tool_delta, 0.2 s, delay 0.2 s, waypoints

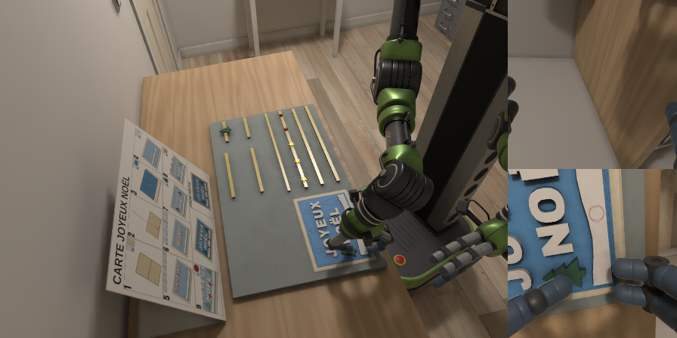R 176 750 379, 10 100 1, 99 -10 12, 31, tips 0 -24 129, 12 24 131, -12 24 131. L 285 633 265, -85 34 -40, 31 94 15, 126, tips 0 75 145, 12 -74 147, -12 -74 147. Base. Camera 776, -7 76 65, 100 9 0

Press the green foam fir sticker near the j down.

R501500509499500500501t500500500i500500500m500499500 L500500500t500500500 B500500500
